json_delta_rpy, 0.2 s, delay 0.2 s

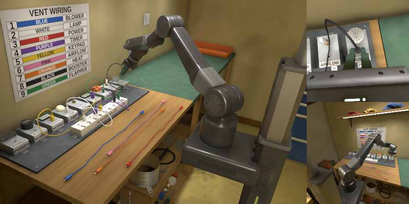R 761 -401 120, 57 -6 -82, -10 -99 1, 13. Base. Camera -54 988 695, 35 -83 -43, -90 -42 7

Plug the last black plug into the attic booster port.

{"arm": {"position": {"x": 0.4, "y": -0.3, "z": -8.9}, "grip": 0.00}}
